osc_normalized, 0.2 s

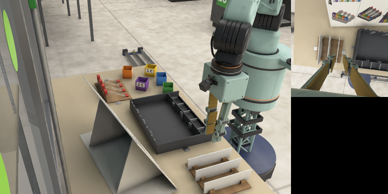R 668 543 145, 0 -2 -100, 0 -100 2, 32. Camera 1158 1164 754, -30 -79 -53, -94 35 1

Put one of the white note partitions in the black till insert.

[0.004, 0.032, -0.013, 0.000, 0.000, 0.000, 0.63]
